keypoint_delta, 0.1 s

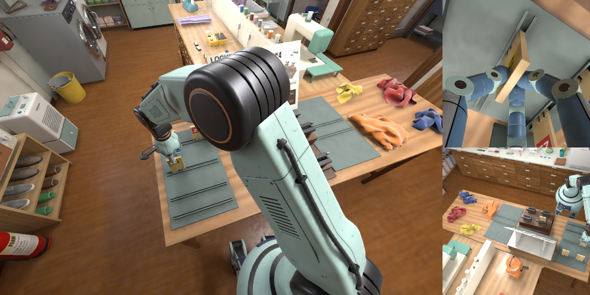R -198 591 347, 1 100 -1, -31 1 95, 6, tips 0 -17 149, 6 5 145, -6 5 145. Base. Camera 715, 0 83 56, 100 0 0

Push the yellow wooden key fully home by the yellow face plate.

R513477506499500506502500495t500509496i495492496m506493495
